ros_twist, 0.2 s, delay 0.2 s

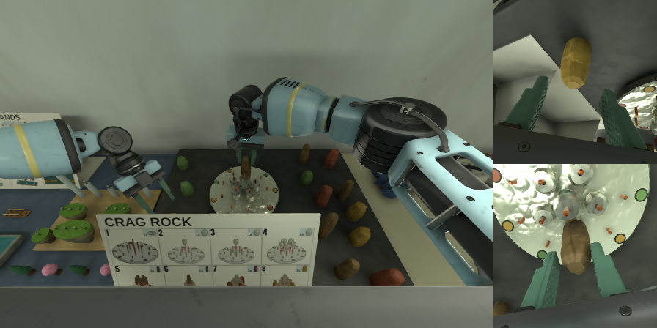R 556 0 146, 1 0 -100, 15 99 1, 34. L 408 255 109, -32 -38 -87, 78 -63 -1, 56. Base. Head 0 46. Camera 128 0 567, 70 0 -72, 0 -100 0

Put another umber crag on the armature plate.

right_twist: {linear: {x: -0.066, y: -0.067, z: 0.100}, angular: {x: 0.00, y: 0.13, z: -0.04}}
right_gripper: {position: 0.050}
left_twist: {linear: {x: 0.000, y: 0.000, z: 0.000}, angular: {x: 0.00, y: 0.00, z: 0.00}}
left_gripper: {position: 0.056}
cmd_vel: {linear: {x: 0.000, y: 0.000}, angular: {z: 0.00}}
head: {pan: 0.00, tilt: 0.00}
